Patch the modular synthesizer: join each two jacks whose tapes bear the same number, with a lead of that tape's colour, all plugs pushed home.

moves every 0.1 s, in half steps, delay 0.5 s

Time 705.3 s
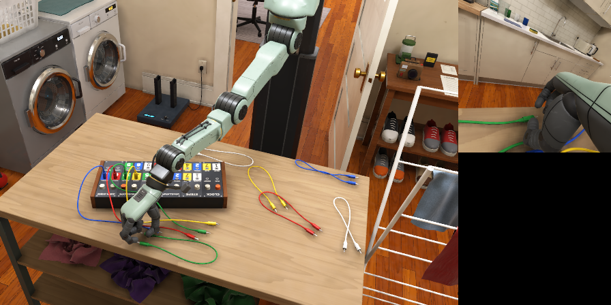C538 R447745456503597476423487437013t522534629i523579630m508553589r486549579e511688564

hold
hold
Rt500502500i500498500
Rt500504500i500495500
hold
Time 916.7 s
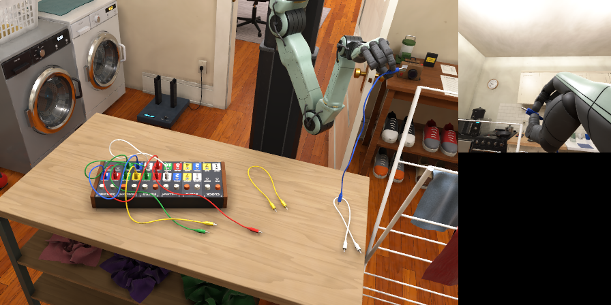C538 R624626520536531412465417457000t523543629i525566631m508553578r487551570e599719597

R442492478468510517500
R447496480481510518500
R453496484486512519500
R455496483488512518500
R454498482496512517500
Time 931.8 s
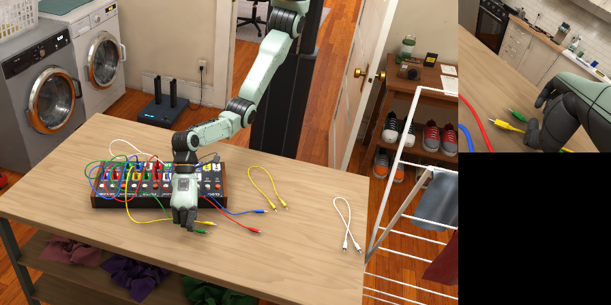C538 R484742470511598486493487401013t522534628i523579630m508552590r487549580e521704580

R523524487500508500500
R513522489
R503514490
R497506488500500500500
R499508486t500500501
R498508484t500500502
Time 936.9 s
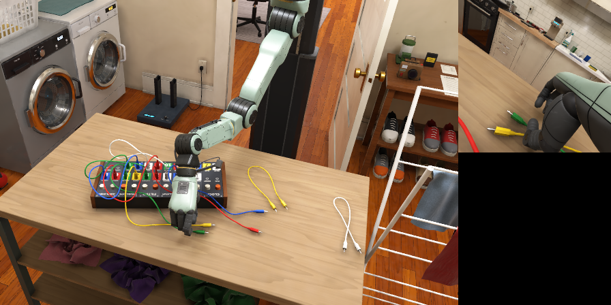C538 R483743467510598485484487402015t522533629i523580631m508553590r487549580e522703579

Ri500499500
hold
hold
R507502502499524498500
R515504500499548496500
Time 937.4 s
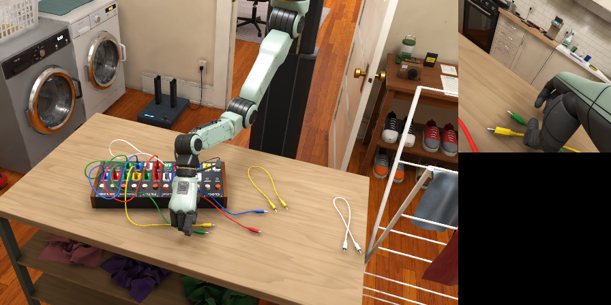C538 R483743467510598485484487402013t522534629i523579631m508553590r487549580e522703578

R522506500497556497500
R522506500497556499500
R522508502499556498500
R522506502497556499500
R522506502497556499500
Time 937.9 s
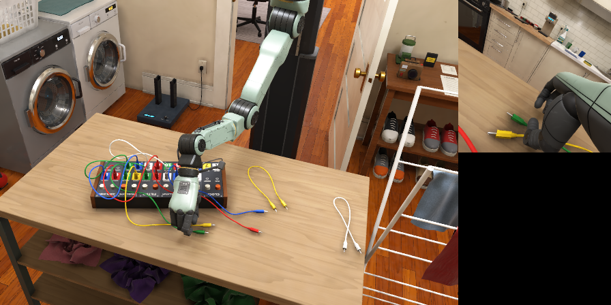C538 R484743467509598485477487404013t522534629i523579631m508553590r487549580e524705579

R522506502499554498500
R514516503500534500500
R505526502
R500524500
R499516498
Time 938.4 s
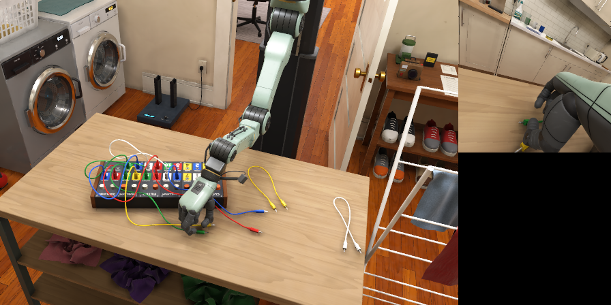C538 R489745467503598479431487429013t522534629i523579631m508553590r487549580e537713582

R496508495
R492504490
R485502484
R480500476
R476500471
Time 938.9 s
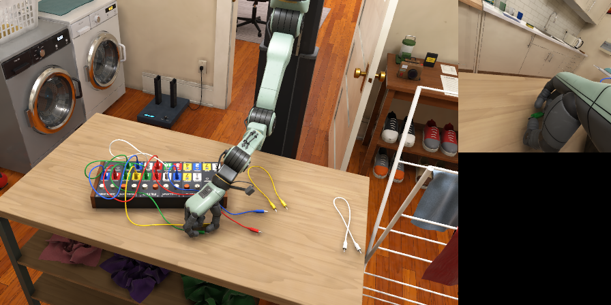C538 R492749468498598478415487449013t522534629i523579631m508553590r487549580e542713580

R476500471
R478500472
R482500477
R489500487
hold
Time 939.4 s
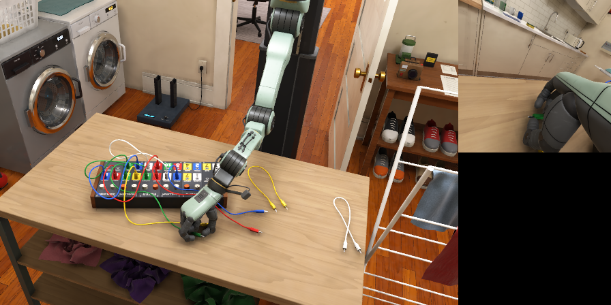C538 R488750463498598479415487449013t522534628i523579631m508553590r487549580e540709577

hold
hold
hold
hold
R501502497
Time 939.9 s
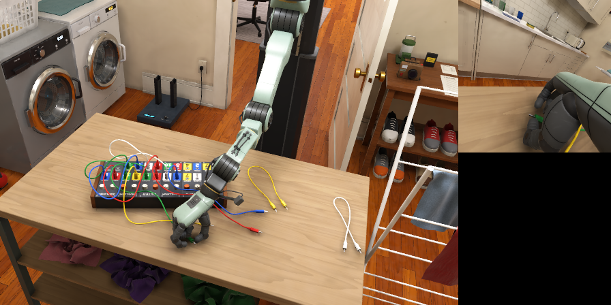C538 R483750458498598479415487449013t522534629i523579631m508553590r487549580e537702570

hold
R502502499
hold
Rt501500501
R500500500
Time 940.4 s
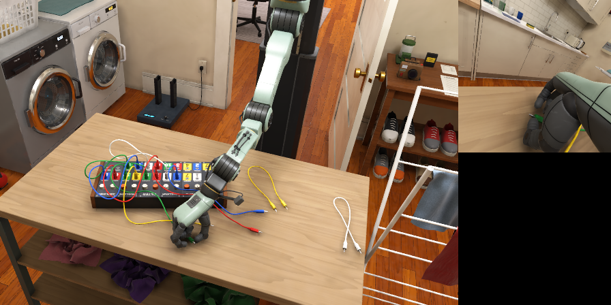C538 R483750458498598478415487449013t522534629i523579631m508553590r487549580e537702570

R503488501
R503476507500496500500
R494466524503484501500
R483466539503470501500
R480476549503466501500
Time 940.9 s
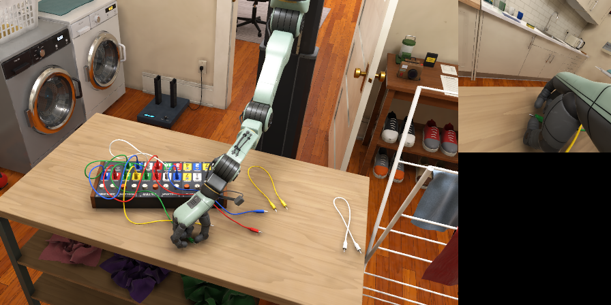C538 R484750457498598478415487449012t522534629i523579631m508553590r487549580e537702570

R482488548503470501500
R490494530503482501500
hold
hold
hold
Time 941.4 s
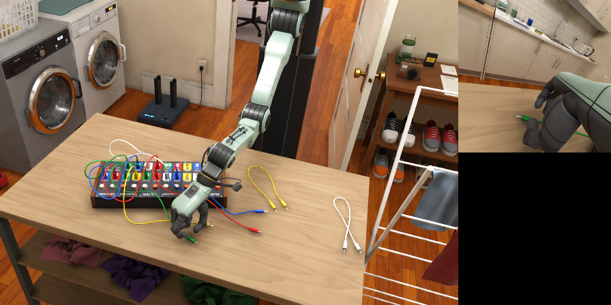C538 R482743463500598479424487436013t523534629i523579631m508553590r487549580e535706575

R501474504500496500500
R503450507501490497500
R508456514503474497500
R514480520503456497500
R516494524502448495500
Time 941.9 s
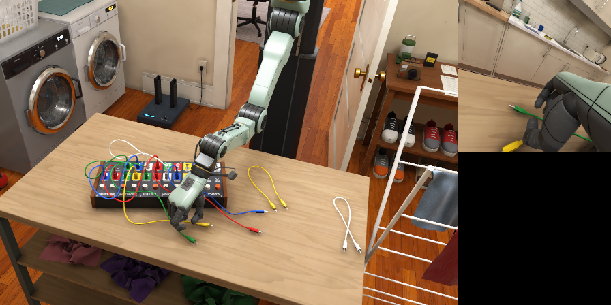C538 R481742469501598481432487428013t523534629i523579631m508553590r487549580e533710580

R513498523500446494500
R513508523497450497500
R514522520493460498500
R510536513495476498500
R502542506
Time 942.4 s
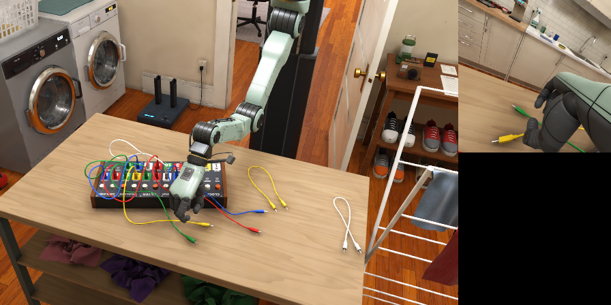C538 R483734472506598483447489416013t523534629i523578631m508553590r487549580e529709581

R500530500
hold
hold
hold
R500500500
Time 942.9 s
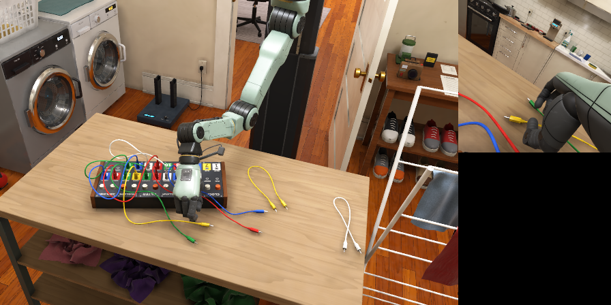C538 R486739477514598484483487402013t523534629i523578631m508553590r487549580e524710586

R502504499
R516518496500496500500
R528530495500492500500
R526532496
R516526498
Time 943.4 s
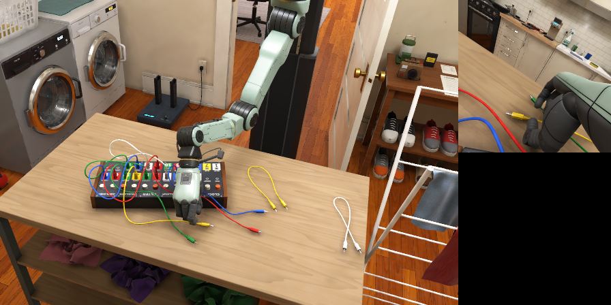C538 R487742477515598484483487402013t523534629i523578631m508553590r487549580e524711586

R508520499
R504516500
R503510501t500500499
R502508499
R502508499
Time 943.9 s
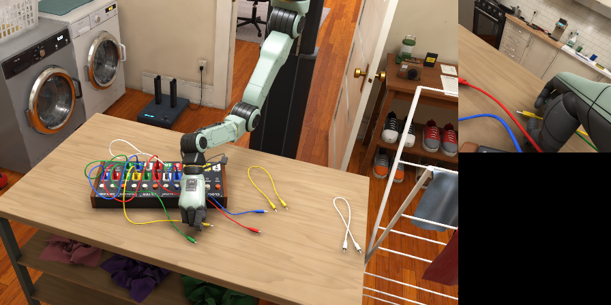C538 R491748476515598485487487402013t523534629i523578631m508553590r487549580e526712587

Rt500500501
hold
Rt499499501
Rt499501501i500498500
Rt500504501i501495500
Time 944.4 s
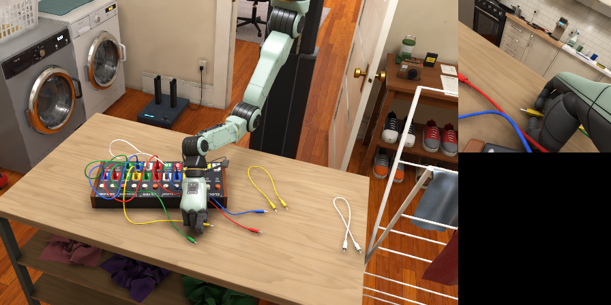C538 R492750476515598485486487402012t523534628i523578631m508553590r487549580e527713587

R500506500i500495500
Ri500495500
R499504498i500495500
Rt500501501i501495500
Rt500502501i501495500
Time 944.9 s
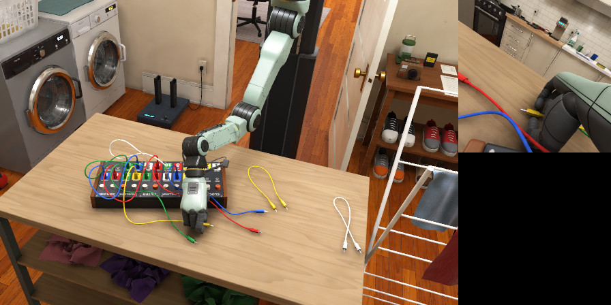C538 R492750476515598485486487402011t522535628i523578631m508553590r487549580e527713587

Rt500502500i501495500
Rt500504500i501495500
Rt500502499i500497498
Rt500508496i501492494m500500497r500500497
Rt501514493i502487491m500499496r500500496
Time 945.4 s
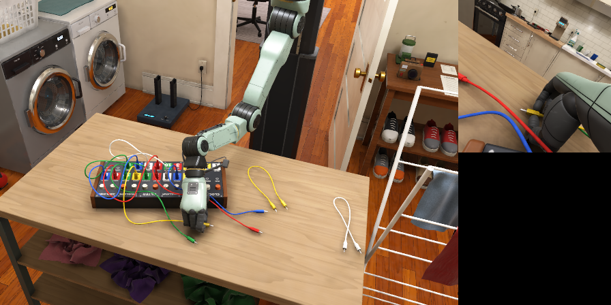C538 R492750476515598485486487402003t523539629i524570631m508553590r487549580e527713587

R500504500t502516492i503486491
Rt502516493i503485492m500500496r500500496
R500504500m500500496
Rm500500496r500500497
Rm500500496r500501497
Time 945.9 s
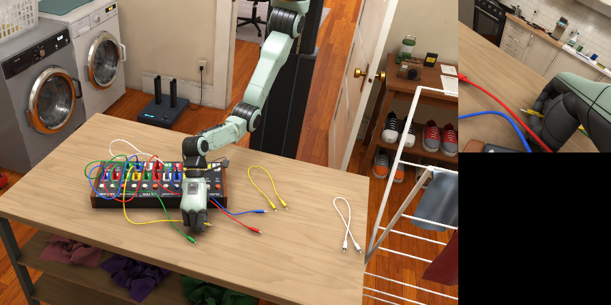C538 R492751476515598485486487402000t522541628i525566630m508553588r487549578e527713587

hold
Rt502516492m500500496r500501497
R500498500
R500480500m500501497r500501497
R499458498
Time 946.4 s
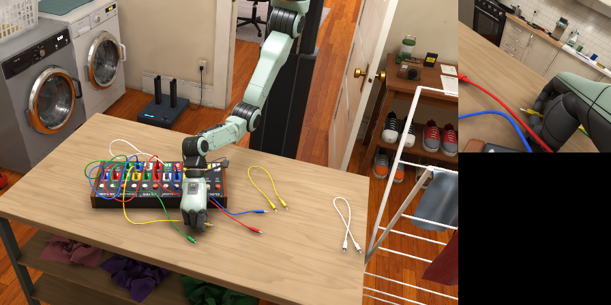C538 R492751476515598485486487402000t522542628i525565630m508552582r487549573e527713587

R498438494500502500500
R493434488502506499500m500501499r500501499
R475460465505518496500
R456494442509530494500
R446514433507540497500
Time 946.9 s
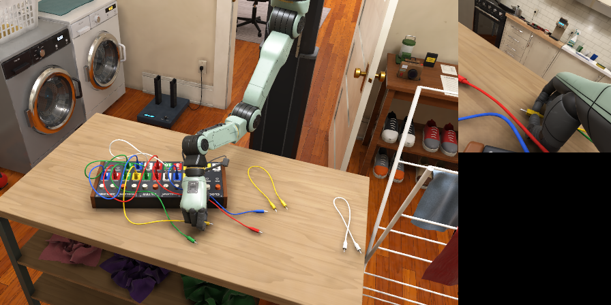C538 R492748476515598485486487402000t522542628i525565630m508553577r487550569e527713587

R444520434504546500500
R450526440500548504500
R457528446495548509500
R483534457491536510500
R512536470490518508500
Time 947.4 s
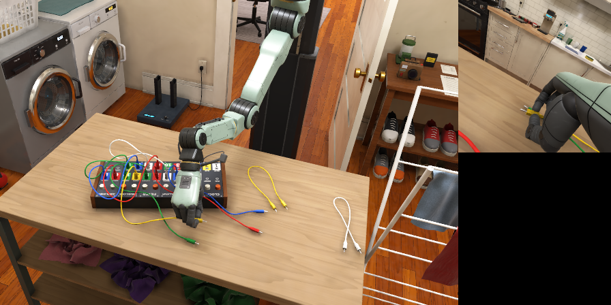C538 R485738467516598487470492405000t522542628i525565630m508554576r487551568e524704579

R521534483494508507500
R516524492
R508518499
hold
R503518501
